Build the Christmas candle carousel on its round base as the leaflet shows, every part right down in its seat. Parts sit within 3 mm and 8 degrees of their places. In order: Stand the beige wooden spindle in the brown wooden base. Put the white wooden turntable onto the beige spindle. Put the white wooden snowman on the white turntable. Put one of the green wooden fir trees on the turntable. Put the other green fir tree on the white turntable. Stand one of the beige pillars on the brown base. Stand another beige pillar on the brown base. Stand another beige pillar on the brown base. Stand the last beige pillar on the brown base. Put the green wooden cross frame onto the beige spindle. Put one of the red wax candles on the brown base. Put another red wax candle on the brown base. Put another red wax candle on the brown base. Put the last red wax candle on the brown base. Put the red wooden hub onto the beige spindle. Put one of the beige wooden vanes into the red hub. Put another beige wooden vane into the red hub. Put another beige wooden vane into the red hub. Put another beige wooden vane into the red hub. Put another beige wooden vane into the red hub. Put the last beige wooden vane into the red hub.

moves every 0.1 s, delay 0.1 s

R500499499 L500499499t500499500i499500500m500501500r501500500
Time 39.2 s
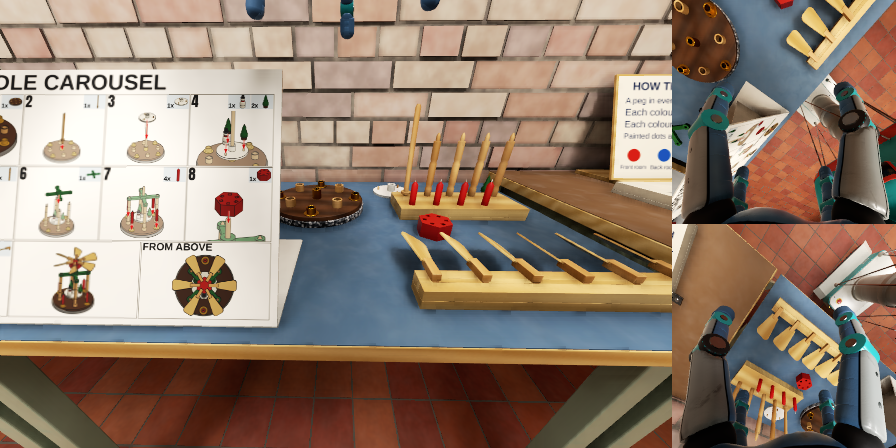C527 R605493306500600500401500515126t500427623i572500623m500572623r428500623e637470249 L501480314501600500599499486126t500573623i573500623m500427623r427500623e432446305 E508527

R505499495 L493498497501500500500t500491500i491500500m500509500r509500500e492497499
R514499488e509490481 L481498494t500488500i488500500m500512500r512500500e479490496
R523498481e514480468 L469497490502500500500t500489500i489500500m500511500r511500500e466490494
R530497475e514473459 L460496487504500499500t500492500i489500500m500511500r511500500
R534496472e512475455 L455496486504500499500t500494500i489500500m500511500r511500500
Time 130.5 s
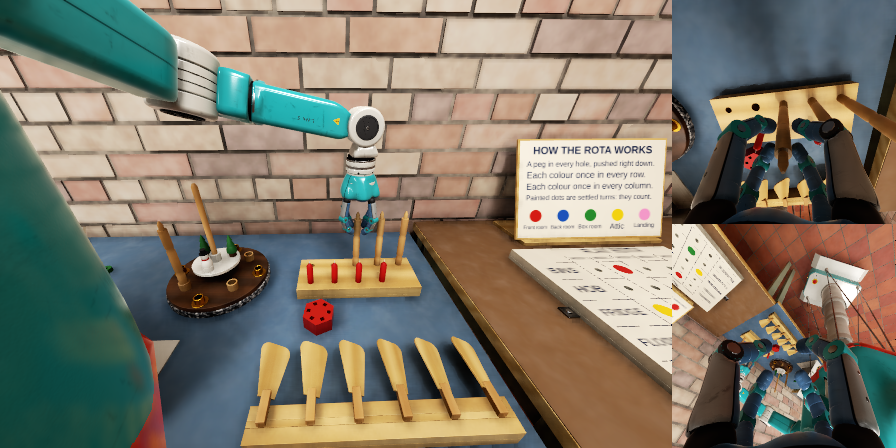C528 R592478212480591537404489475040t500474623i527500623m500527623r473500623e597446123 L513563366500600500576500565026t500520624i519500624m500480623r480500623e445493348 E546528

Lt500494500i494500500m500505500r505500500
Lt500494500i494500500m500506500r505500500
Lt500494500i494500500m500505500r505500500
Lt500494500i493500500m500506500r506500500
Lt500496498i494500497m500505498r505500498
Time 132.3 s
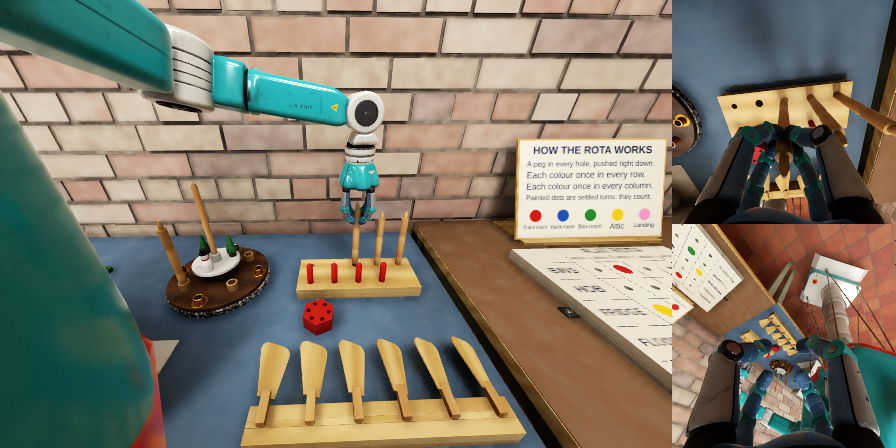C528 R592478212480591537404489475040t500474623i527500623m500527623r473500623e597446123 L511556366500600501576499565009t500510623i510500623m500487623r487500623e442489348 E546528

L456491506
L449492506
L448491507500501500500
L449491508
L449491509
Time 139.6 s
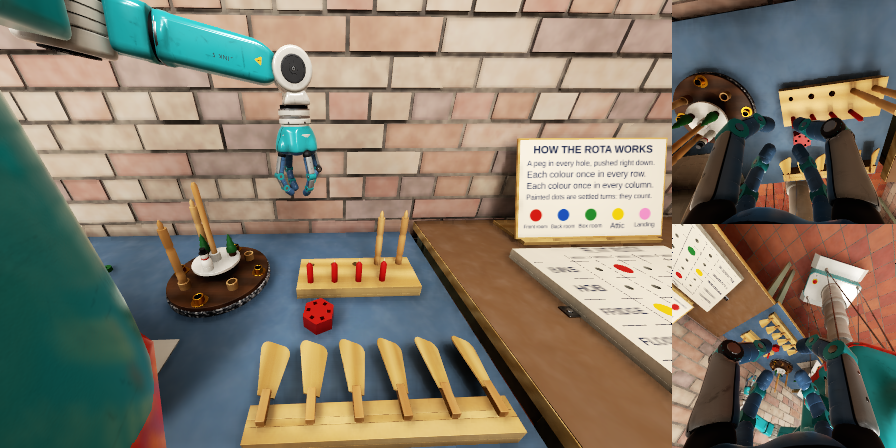C528 R592478212480591537404489475040t500474623i527500623m500527623r473500623e598446123 L483541370501600499577500563031t500522623i523500623m500478623r478500623e415474344 E546528

L550504492501499500500
L551503494
L551503495
L550503496
L548503497501500500500
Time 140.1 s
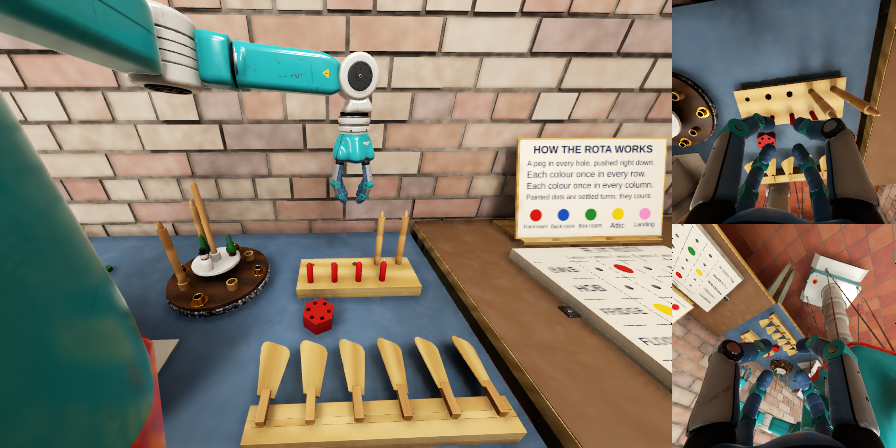C528 R592478212480591537404489475040t500474623i527500623m500527623r473500623e597446123 L511544366500600499577500564031t500522623i523500623m500478623r478500623e439484349 E546528

L537504497
L523505498
L510503499
L503501500
hold
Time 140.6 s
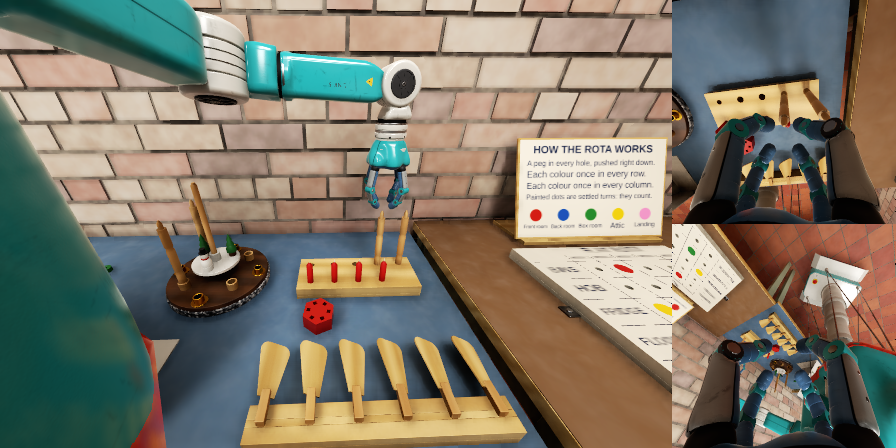C528 R592478212480591537404489475040t500474623i527500623m500527623r473500623e597446123 L526546366500600499577500564031t500522623i523500623m500478623r478500623e456488348 E546528

hold
hold
hold
L499508500
L499517501501499500500
L499523501
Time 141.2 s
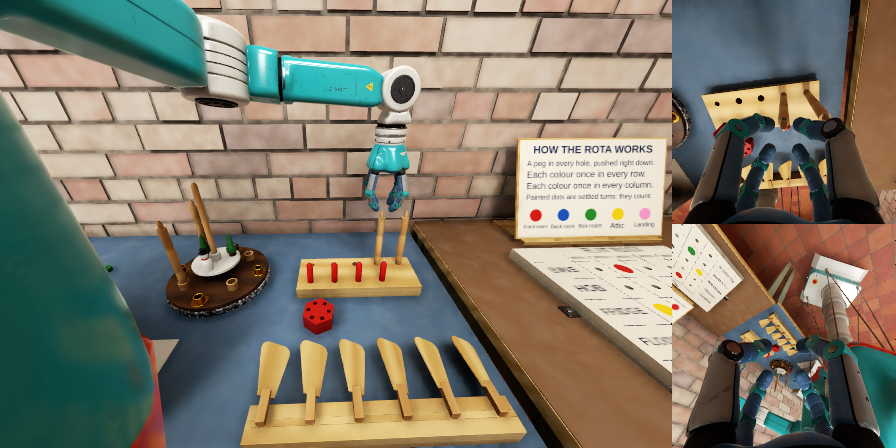C528 R592478212480591537404489475040t500474623i527500623m500527623r473500623e597446123 L526550366500600500576500565031t500522623i523500623m500478623r478500623e457488348 E546528

L500524500t500499500i499500500m500501500r501500500
L500523499
L500519499
L499511499
hold
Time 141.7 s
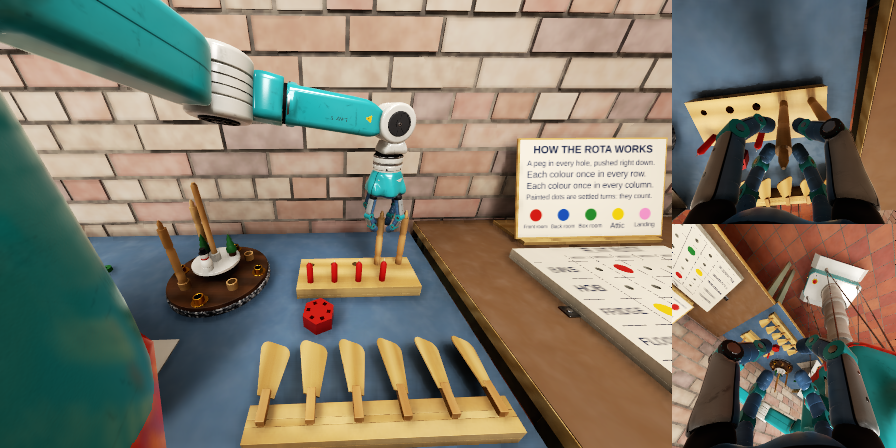C528 R592478212480591537404489475040t500474623i527500623m500527623r473500623e597446123 L526562366500600500576500565030t500521623i522500623m500478623r478500623e458495346 E546528

hold
Lt500495500i496500500m500505500r504500500
L500499500i495500500r505500500
Lt500495500i495500500m500506500r505500500
Lt500495500i495500500m500506500r505500500
Lt500495500i495500500m500506500r505500500
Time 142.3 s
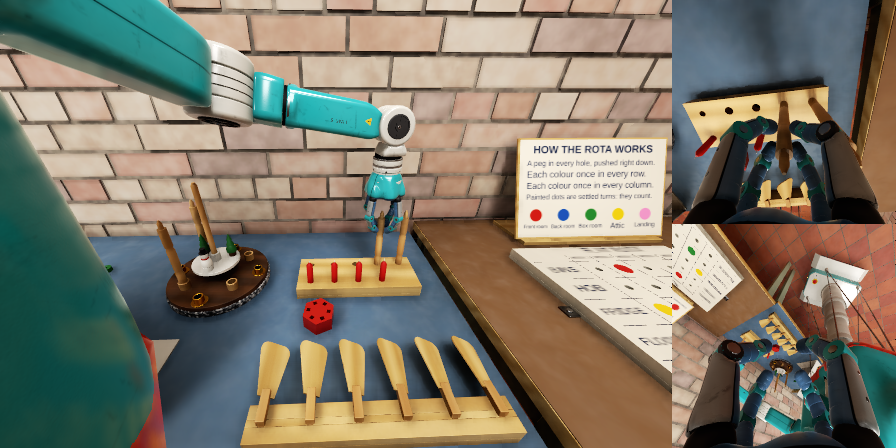C528 R592478212480591537404489475040t500474623i527500623m500527623r473500623e597446123 L526562366500600500576500565021t500517623i518500623m500483623r482500623e458495346 E546528

Lt500495500i495500500m500506500r505500500
Li494500500r505500500
Lt500500499i494500500m500501499r501500500
Lt500494497i493500496m500509495r507500496
Lt500487493i484500490m500519489r517500490
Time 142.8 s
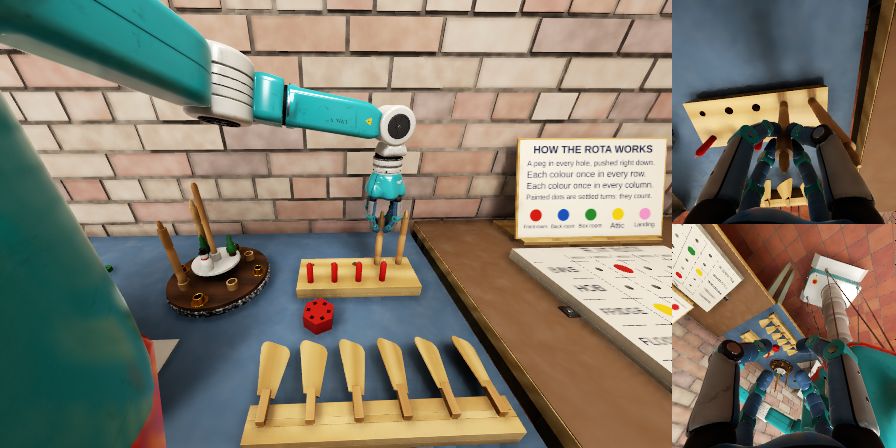C528 R592478212480591537404489475040t500474623i527500623m500527623r473500623e597446123 L526562366500600500576499565013t500513624i513500625m500486625r486500624e458495346 E546528

Lt500481489i477500483m500526483r525500483
Li476500483m500527482r526500483
Lt500482489r525500483
hold
hold
L500487499
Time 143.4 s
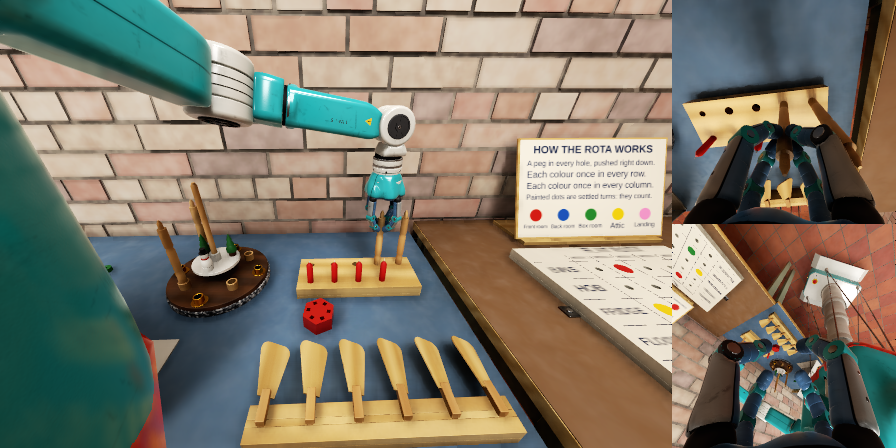C528 R592478212480591537404489475040t500474623i527500623m500527623r473500623e597446123 L526562366500600500576500565010t500511623i511500623m500488623r488500623e458495346 E546528

L498476499
L492477500
L483484499
L469488498
L456491496499500500500
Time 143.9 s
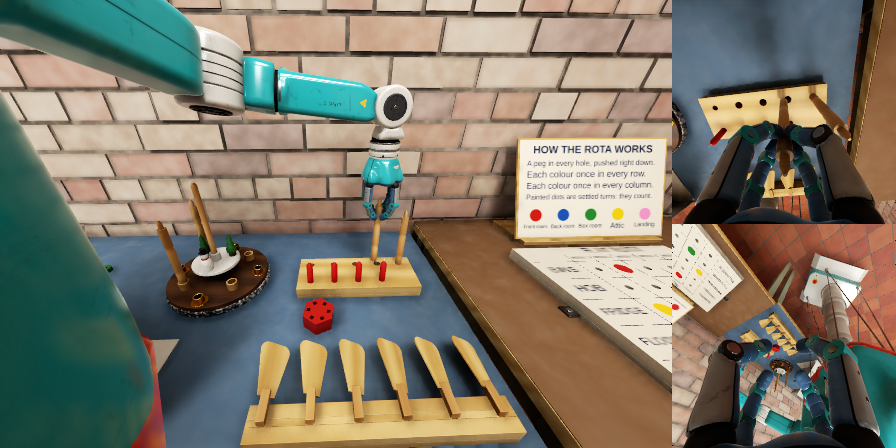C528 R592478212480591537404489475040t500474623i527500623m500527623r473500623e597446123 L523554366500600501576499565010t500511623i511500623m500488623r488500623e453491348 E546528

L450492494
L448493492
L448493490500501500500
L449494489
L449494487499501501500
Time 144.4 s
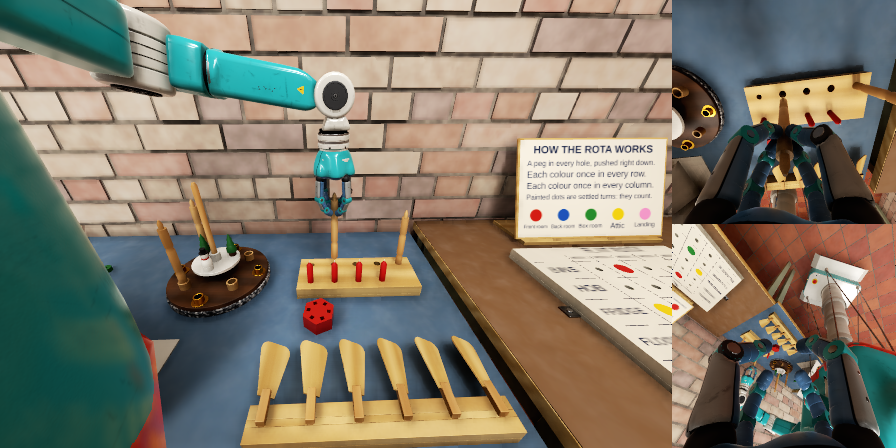C528 R592478212480591537404489475040t500474623i527500623m500527623r473500623e598446123 L496550363500600501577499564010t500511623i511500623m500488623r488500623e427484347 E546528

L449495486499501501500
L450496485
L450496484499501500500
L450497483
L451498482500501500500
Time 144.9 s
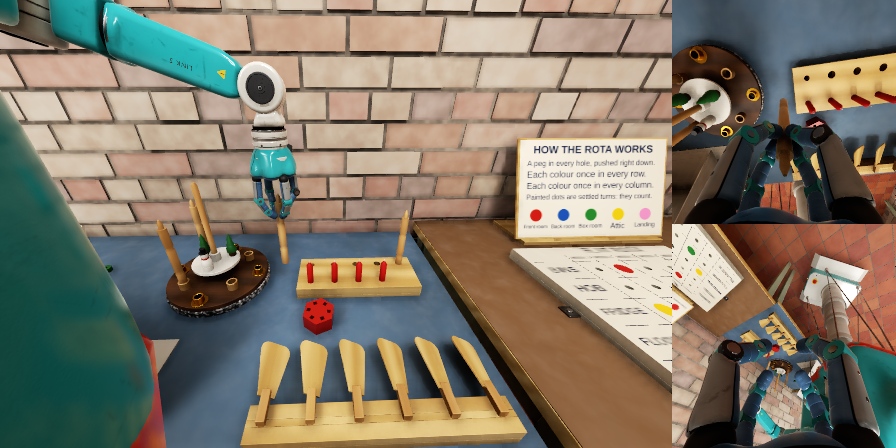C528 R592478212480591537404489475040t500474623i527500623m500527623r473500623e598446123 L468548355500600500578500563010t500511623i511500623m500488623r488500623e404468338 E546528

L452499482m499526483
L456501483
L468504488m499526483
L480507493m499526483
L491505497m499526483
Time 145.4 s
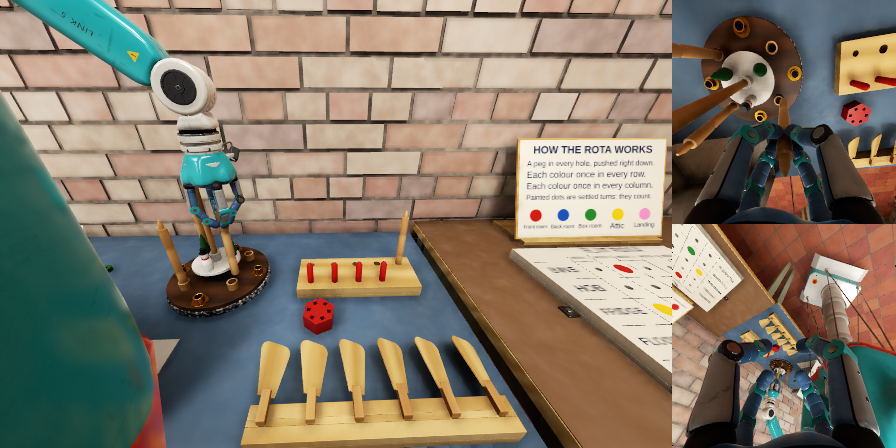C528 R592478212480591537404489475040t500474623i527500623m500527623r473500623e598446123 L445549346500600501578500562010t500511623i511500623m500488623r488500623e394449325 E546528

L497502499m499526483
Lm498526483
Lm498526483
L500499500m498526483
Lm498526483
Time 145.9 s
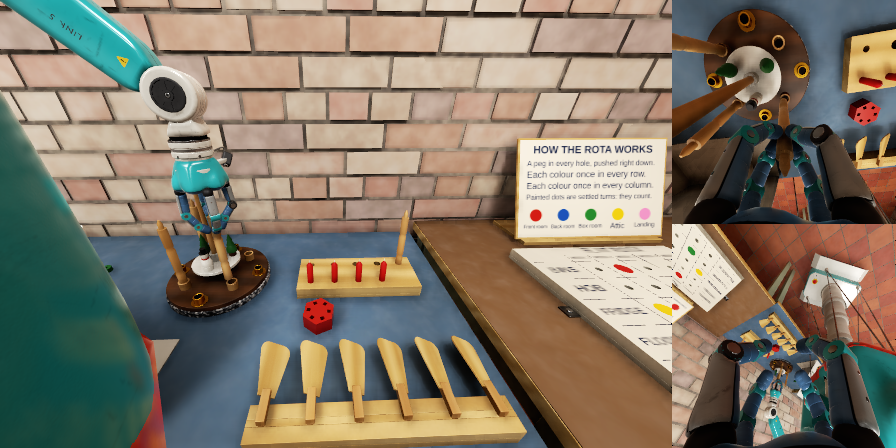C528 R592478212480591537404489475040t500474623i527500623m500527623r473500623e598446123 L442551345500600500579500562010t500511623i511500623m500488623r488500623e394448324 E546528

Lm498526483
Lm498526483
Lm498526483
L501501500m498526483
L501503501500501499500m498526483
L501503501m498526483
L500503500m498526483
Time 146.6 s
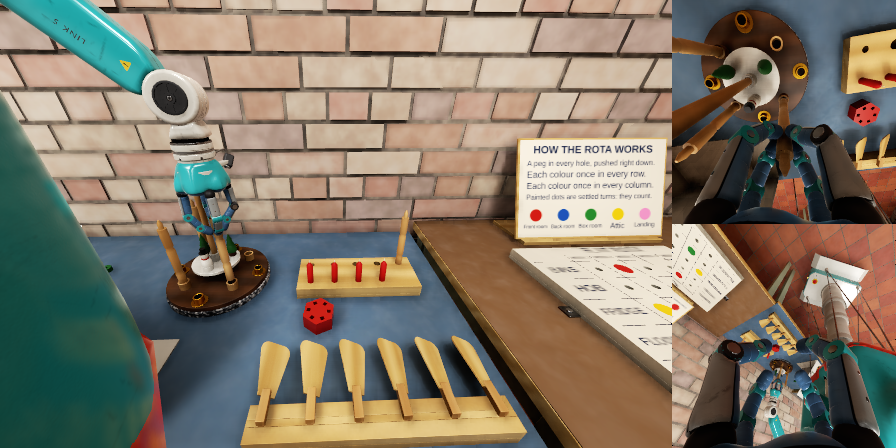C528 R592478212480591537404489475040t500474623i527500623m500527623r473500623e598446123 L443552346500600500579499561010t500511623i511500623m500488623r488500623e394449325 E546528

L500503499t499482489m498526483
L500504499t499482489m498526483
L500505499t499482489m498526483
L499504500t499482489m498526483
L499504500t499482489m498526483
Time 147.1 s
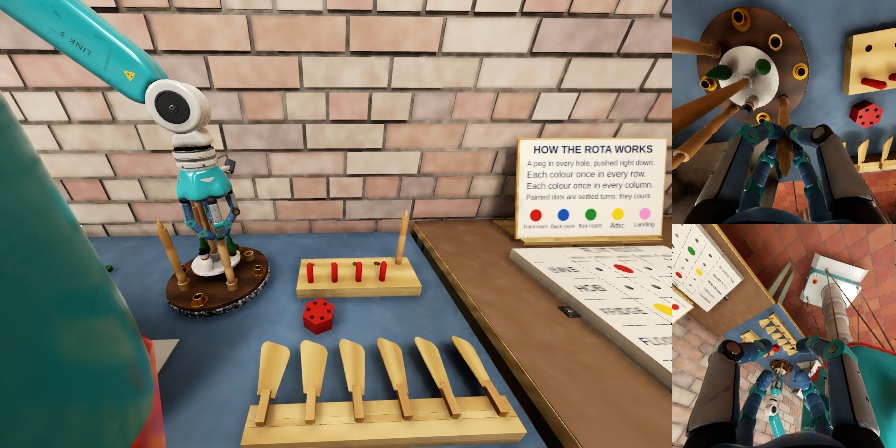C528 R592478212480591537404489475040t500474623i527500623m500527623r473500623e598446123 L443555346500600500579500561010t500511623i511500623m500488623r488500623e394451326 E546528

L500504499t499482489m498526483
L500505499t499482489m498526483
L500505500t499482489m498526483
L500503500t499482489m497526483
L500501500t499482489m497526483
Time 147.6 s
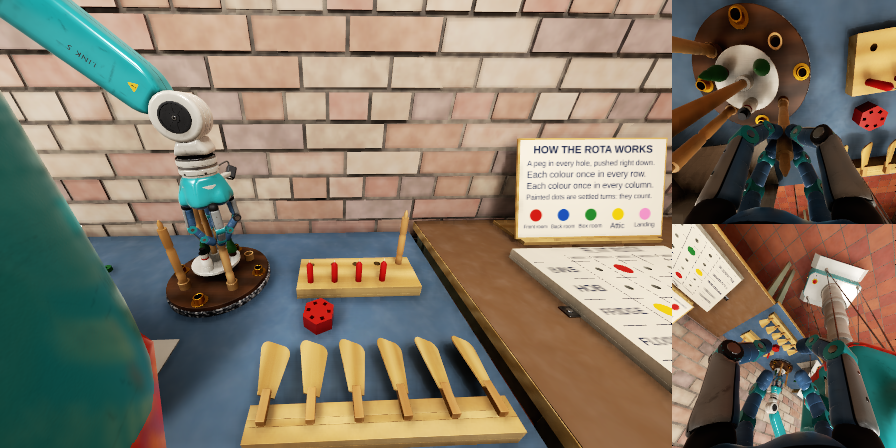C528 R592478212480591537404489475040t500474623i527500623m500527623r473500623e598446123 L443558346500600500579499561010t500511623i511500623m500488623r488500623e394454327 E546528

Lt499482489m497526483
Lt499482489m497526483
Lt499482489m497526483
Lt500489494i485500491m498516491r516500491
Lt500498499i497500499m500503499r503500499
Lt500501500i501500500m500499500r499500500
Lt500502500i502500500m500498500r498500500
Lt500503500i503500500m500497500r497500500
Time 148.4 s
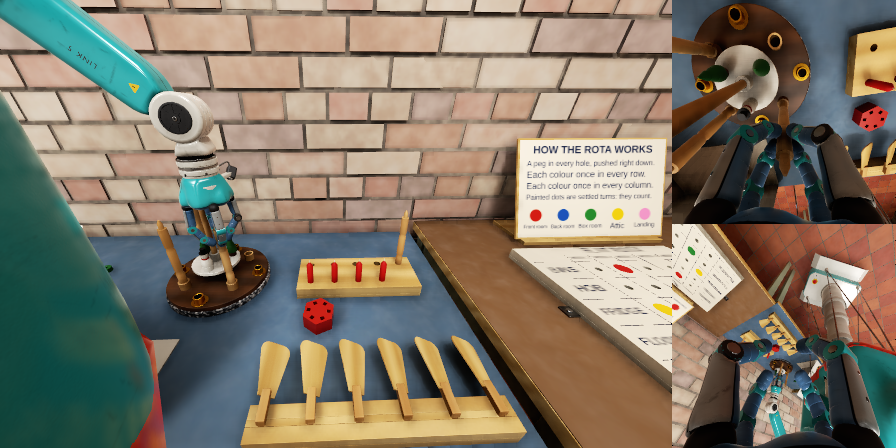C528 R592478212480591537404489475040t500474623i527500623m500527623r473500623e598446123 L443558346500600500579499561013t500513623i513500623m500486624r486500623e394454327 E546528

Lt500506500i506500500m500494500r494500500
Lt500508500i508500500m500492500r492500500
Lr495500500
Lm500497500r497500500
Lt500501500
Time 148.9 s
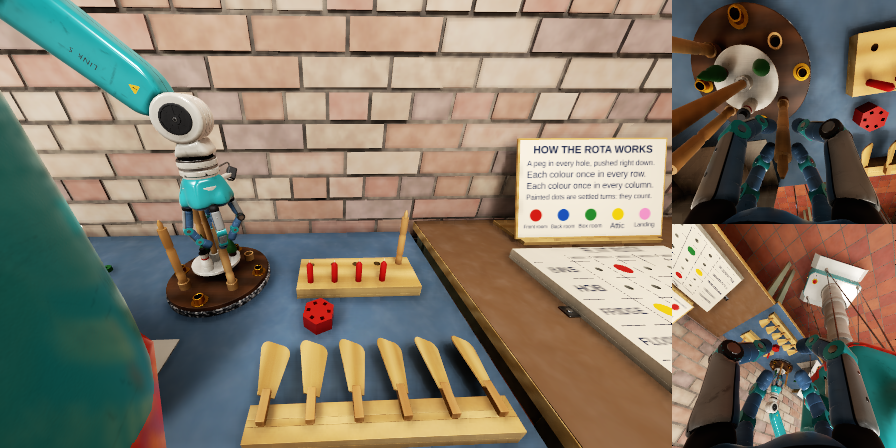C528 R592478212480591537404489475040t500474623i527500623m500527623r473500623e598446123 L443558346500600500579499561029t500521623i520500623m500479624r479500623e394454327 E546528

hold
hold
hold
hold
hold
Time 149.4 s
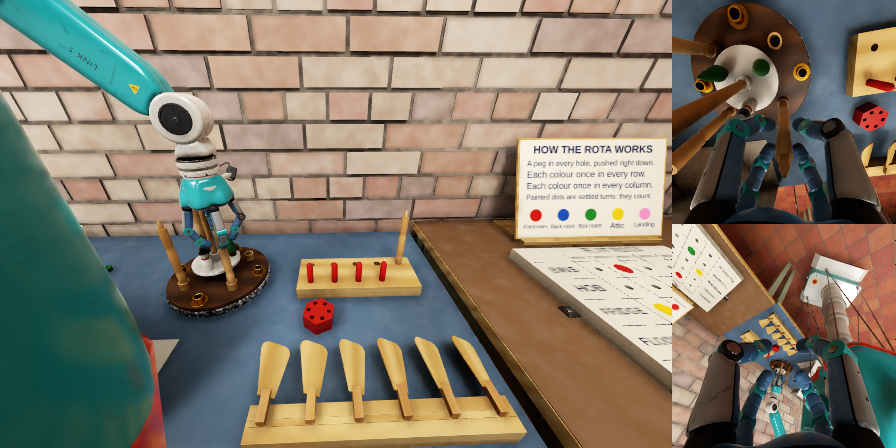C528 R592478212480591537404489475040t500474623i527500623m500527623r473500623e598446123 L443558346500600500579499561030t500522623i522500623m500478624r478500623e394454327 E546528

hold
hold
L499487500
L499476500
L500471500
L501471500t500501500i501500500m500499500r499500500
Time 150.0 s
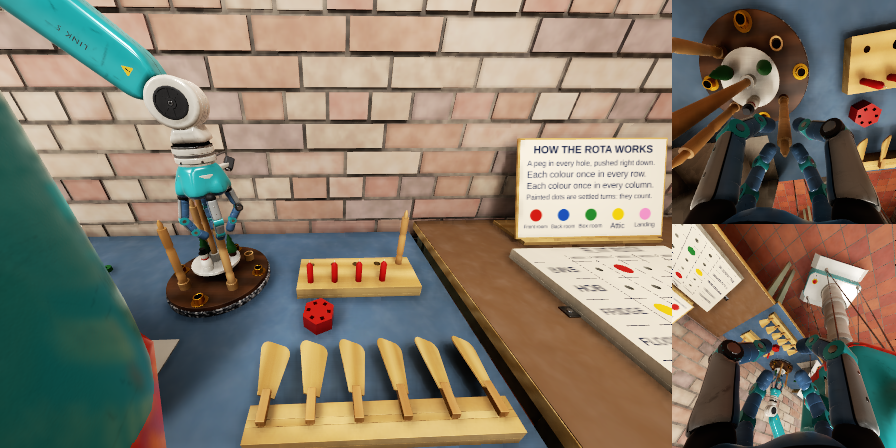C528 R592478212480591537404489475040t500474623i527500623m500527623r473500623e598446123 L443551346500600501579499561030t500522623i522500623m500478624r478500623e394450325 E546528

L508478501
L519486502
L532491505
L543492508500499500500
L549493509
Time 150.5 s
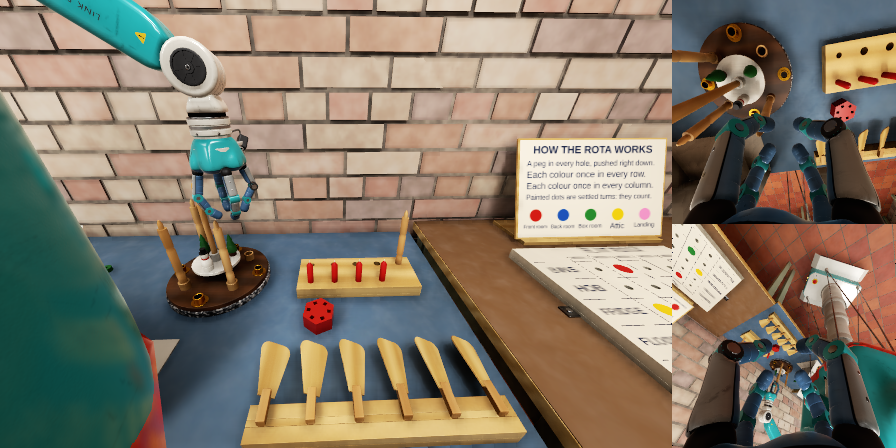C528 R592478212480591537404489475040t500474623i527500623m500527623r473500623e598446123 L454542347500600500579499561032t500523623i523500623m500478624r478500623e395450326 E546528

L551495509500499500500e526541530
L551498510
L550499512
L549502513500499500500
L549504514
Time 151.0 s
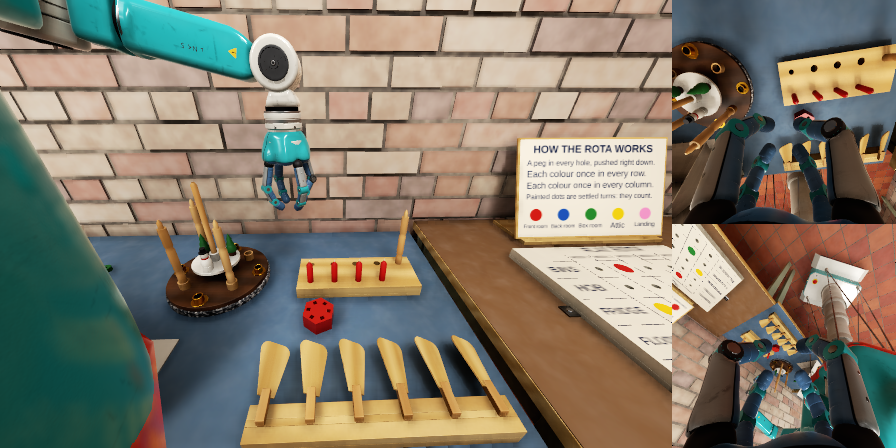C528 R592478212480591537404489475040t500474623i527500623m500527623r473500623e598446123 L482541353501600500578500563032t500523623i523500623m500478624r478500623e409471341 E546528

L548506514501499500500
L548506514501499500500
L549505514501499500500
L549504513
L549502511
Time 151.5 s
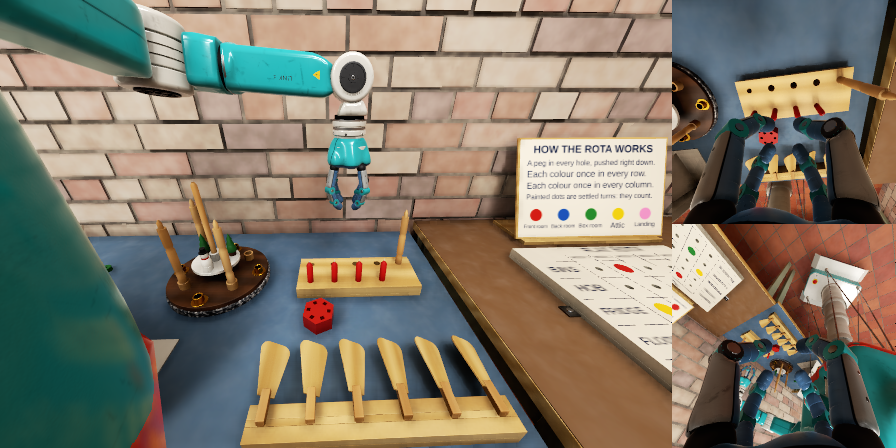C528 R592478212480591537404489475040t500474623i527500623m500527623r473500623e598446123 L509545361500600500576500565032t500523623i523500623m500478624r478500623e435485348 E546528

L550499509
L550498507
L547498506
L535500504
L523502502
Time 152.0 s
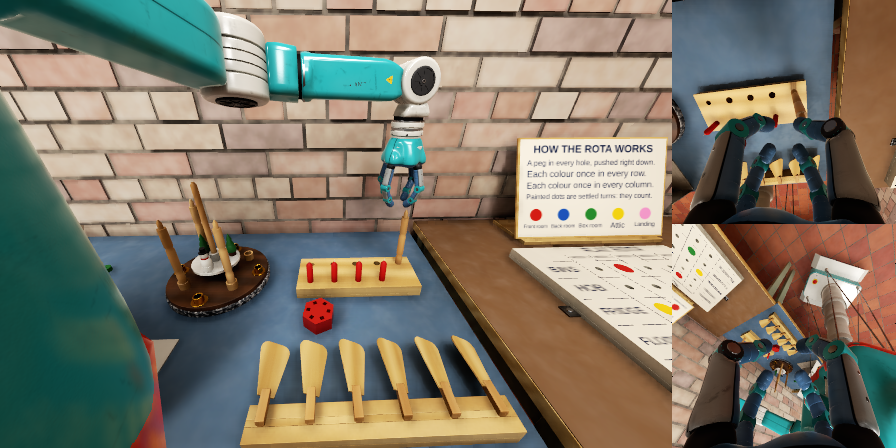C528 R592478212480591537404489475040t500474623i527500623m500527623r473500623e597446123 L535545366500600499576500564032t500523623i523500623m500478624r478500623e464488346 E546528

L511502501
hold
L499499500
L499499500
hold
hold
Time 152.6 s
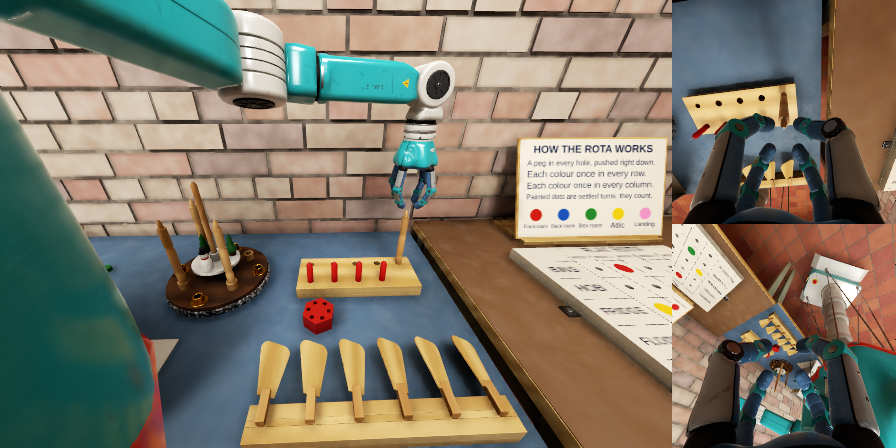C528 R592478212480591537404489475040t500474623i527500623m500527623r473500623e598446123 L540547366500600500576500565032t500523623i523500623m500478624r478500623e471489344 E546528

L499508500500499500500
L499517501
L499523501
L499524500t500499500i499500500m500501500r501500500
L500522499
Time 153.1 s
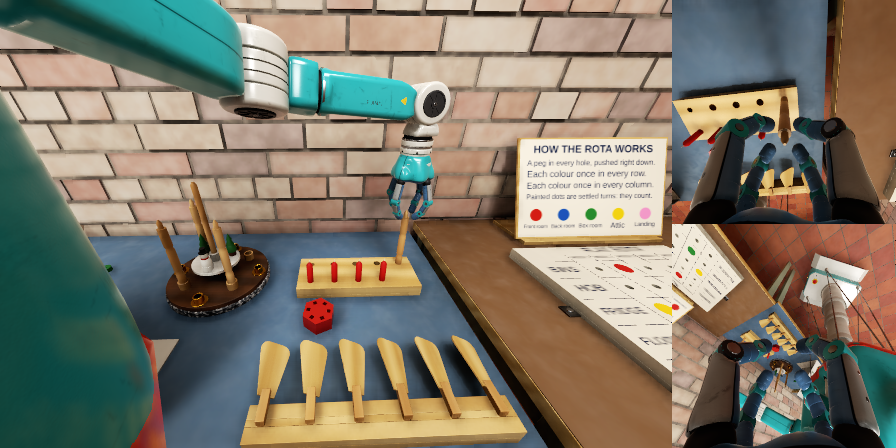C528 R592478212480591537404489475040t500474623i527500623m500527623r473500623e598446123 L540555367500600500576500565032t500523623i523500623m500478624r478500623e472492343 E546528

L500519499
L500511499
hold
hold
Lt500495500i496500500m500506500r504500500
Lt500494500i495500500r505500500
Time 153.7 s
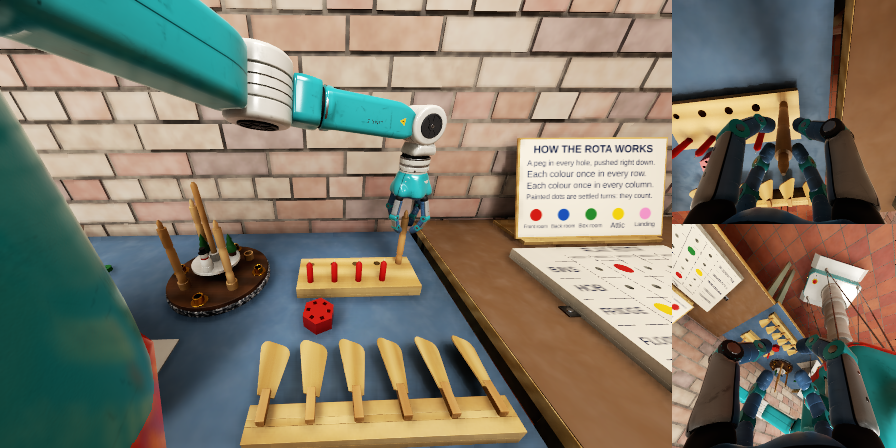C528 R592478212480591537404489475040t500474623i527500623m500527623r473500623e598446123 L540562367500600500576500565030t500522623i522500623m500479624r478500623e473496341 E546528

Lt500494500i495500500m500507500r505500500
Lt500494500i495500500m500507499r505500500
Lt500494500i495500500m500507499r505500500
Lt500494500i495500500m500506500r505500500
Lt500499500i494500500m500501500r506500500
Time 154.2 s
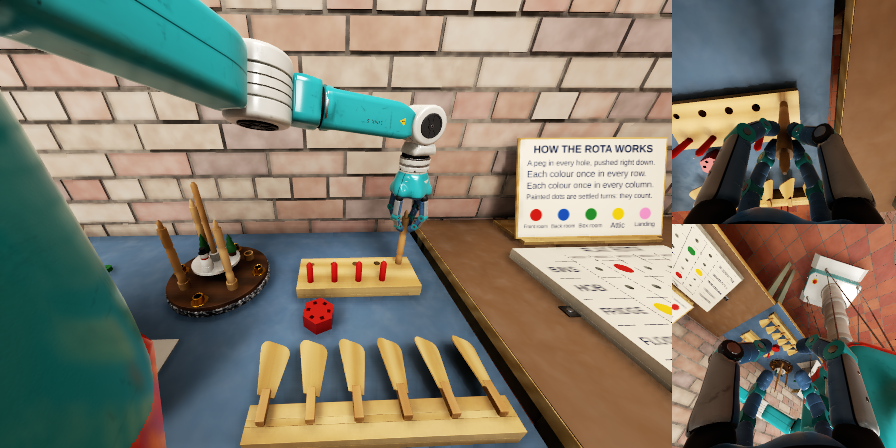C528 R592478212480591537404489475040t500474623i527500623m500527623r473500623e598446123 L540562367500600500576500565013t500513624i515500623m500487624r485500623e473496341 E546528

Lt500500499i494500500m500501499r502500500
Lt500493496i494500496m500510495r507500496
Lt500486492i485500490m500520489r516500490
Lt500480489i477500483m500527483r525500483
Lt500480488i475500483m500528481r526500483
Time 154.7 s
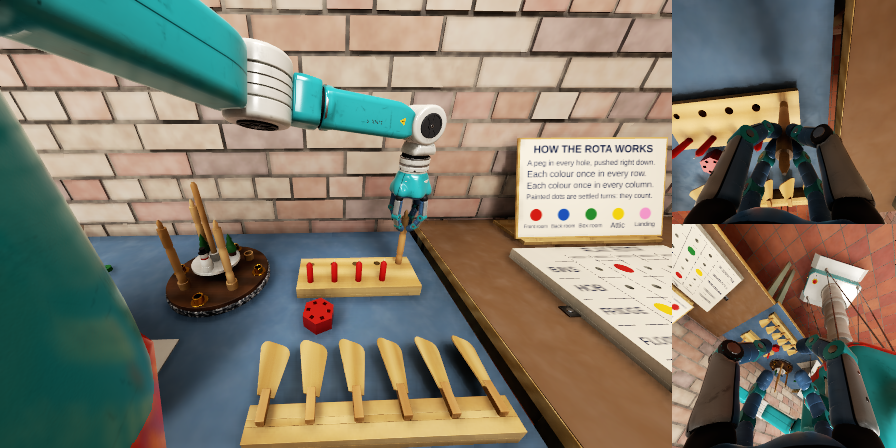C528 R592478212480591537404489475040t500474623i527500623m500527623r473500623e598446123 L540562367500600500576500565010t500512623i512500623m500488624r488500623e473496341 E546528

Li476500484
hold
Lt500481489r524500484
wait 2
L499487500
L498477500
L493478500
L484484501
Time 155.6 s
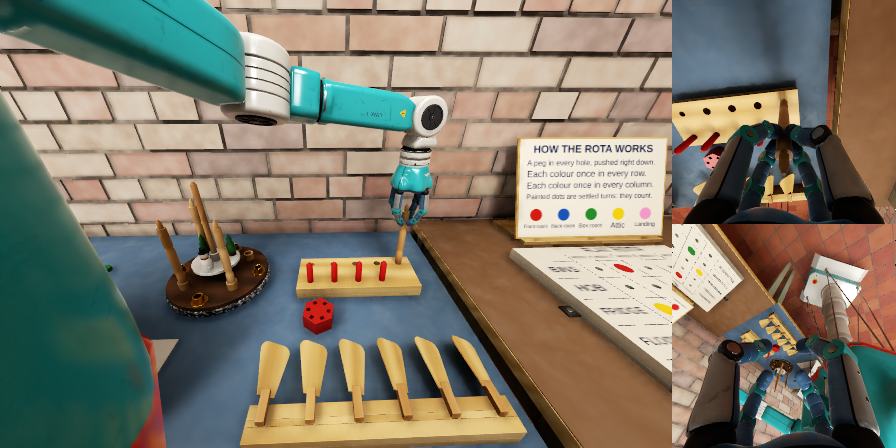C528 R592478212480591537404489475040t500474623i527500623m500527623r473500623e597446123 L540557367500600500576500565009t500511623i511500623m500488624r488500623e472494342 E546528

L469489502
L456491503
L450493504500501500500
L449495504
L448496503
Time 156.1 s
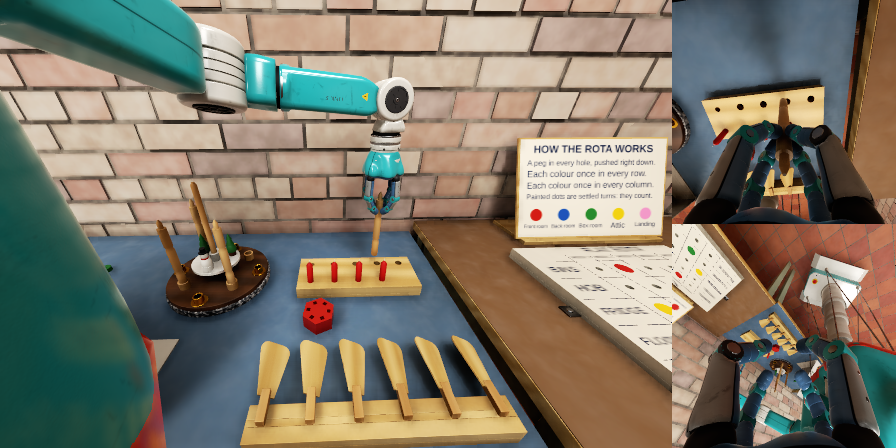C528 R592478212480591537404489475040t500474623i527500623m500527623r473500623e598446123 L522552368500600501576499565009t500511623i511500623m500488624r488500623e453490348 E546528

L448496502499501501500
L448496502
L448497502
L448497502500501500500
L448496502
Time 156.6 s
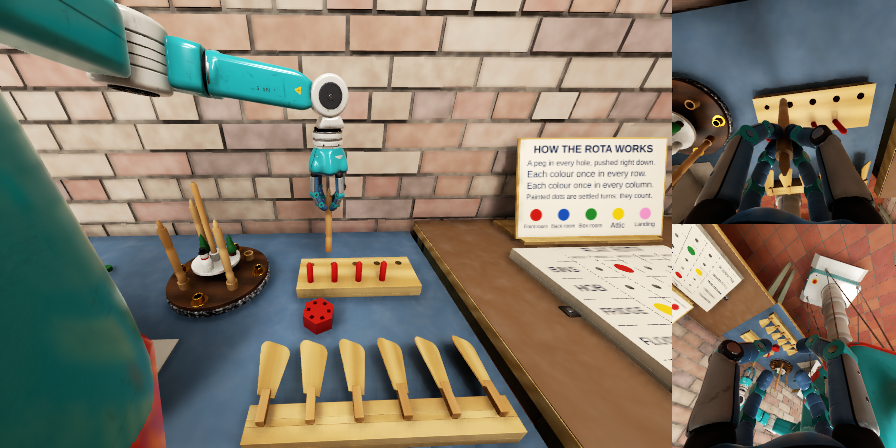C528 R592478212480591537404489475040t500474623i527500623m500527623r473500623e598446123 L493550370500600501577500564009t500511623i511500623m500488624r488500623e426484347 E546528

L448497502
L448497501499501500500
L448496501
L448497501
L450497501
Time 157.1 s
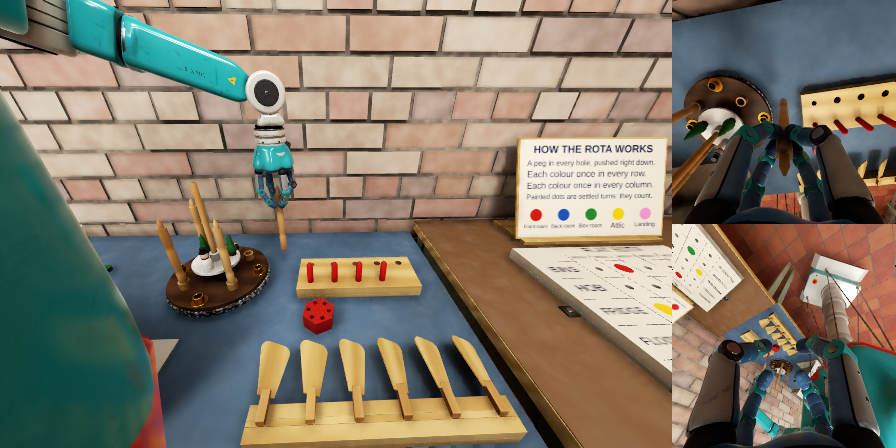C528 R592478212480591537404489475040t500474623i527500623m500527623r473500623e598446123 L464549371500600500578500562009t500511623i511500623m500488624r488500623e405471339 E546528

L453498501
L465502501
L479505501
L491504501
L498502500
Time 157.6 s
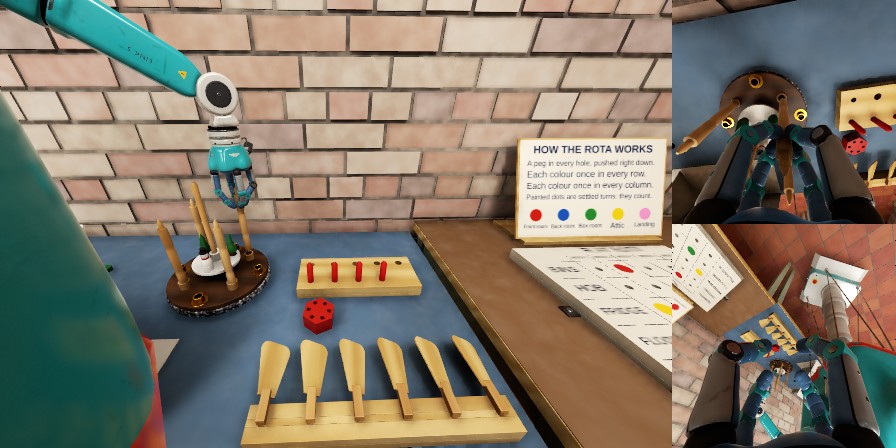C528 R592478212480591537404489475040t500474623i527500623m500527623r473500623e598446123 L443550372500600500578500562009t500511623i511500623m500488624r488500623e396459331 E546528

hold
hold
hold
hold
L500501500501501499500
L500503500
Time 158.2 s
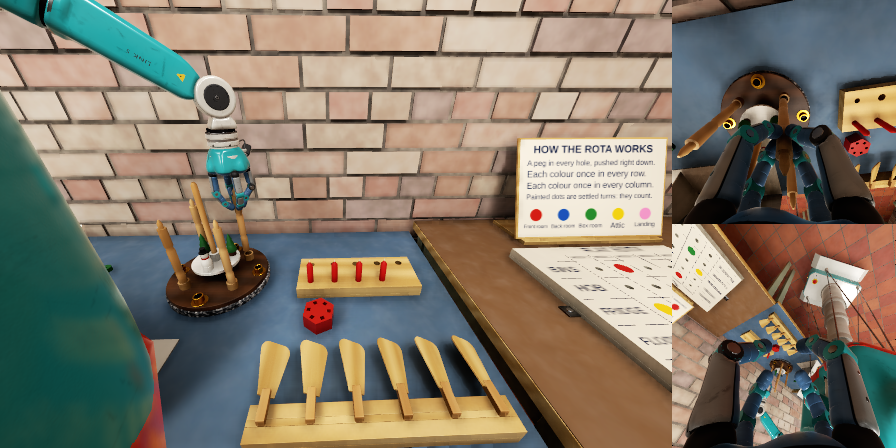C528 R592478212480591537404489475040t500474623i527500623m500527623r473500623e598446123 L443550372500600500578500562009t500511623i511500623m500488624r488500623e396460331 E546528

L499504500500500499500
L500503500
L500503500
L500504500
L499505499
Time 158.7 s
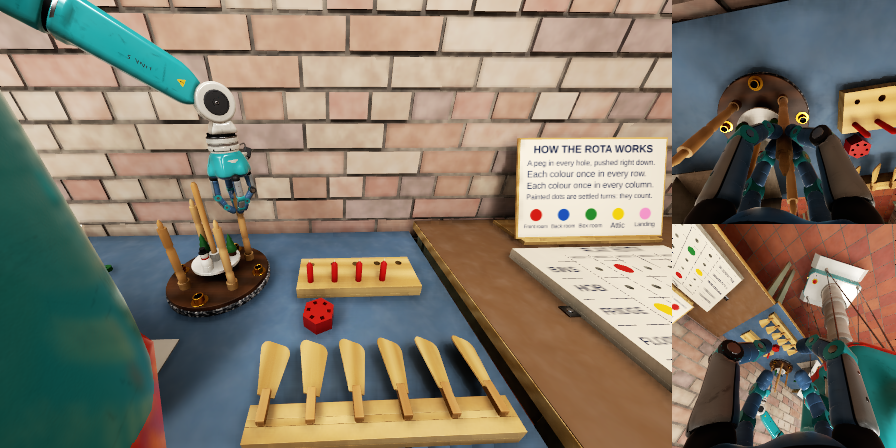C528 R592478212480591537404489475040t500474623i527500623m500527623r473500623e598446123 L443553372501600501579499562009t500511623i511500623m500488624r488500623e396461331 E546528

L499504499
L500504500r525500483
L500504500
L500504500
L500504500
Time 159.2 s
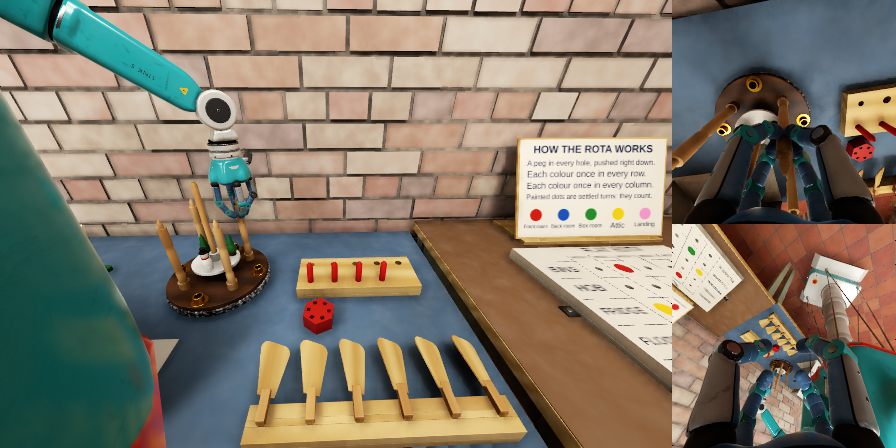C528 R592478212480591537404489475040t500474623i527500623m500527623r473500623e598446123 L443556372501600501579499562009t500511623i511500623m500488624r488500623e397463332 E546528

L500503500
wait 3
Lt500490495i487500493m500515492r514500493
Lt500501500i499500500m500501500r501500500
Lt500501500i501500500m500499500r499500500
Lt500502500i503500500m500497500r498500500
Lt500503499i503500499m500497499r497500499
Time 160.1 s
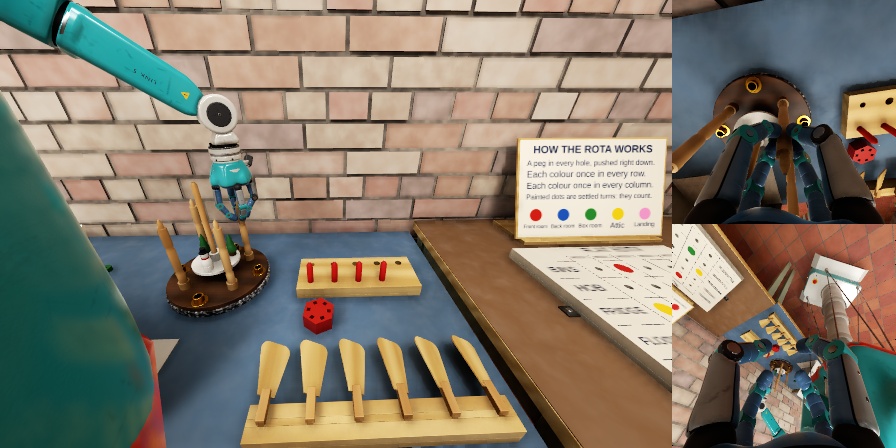C528 R592478212480591537404489475040t500474623i527500623m500527623r473500623e598446123 L443557372501600501579499562013t500513624i513500623m500487624r487500624e397464332 E546528

Lt500508499i508500499m500492499r492500499
Lt500508500i508500500r491500500
Li506500501r494500501
Lt500502500
Lm500499500
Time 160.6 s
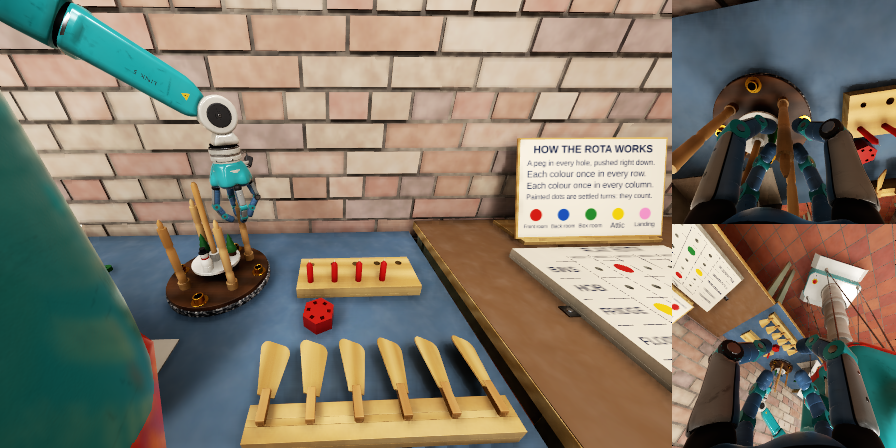C528 R592478212480591537404489475040t500474623i527500623m500527623r473500623e598446123 L443557372501600501579499562029t500521623i521500623m500479623r478500623e397464332 E546528

hold
hold
L499488500
L499477500
L500471500
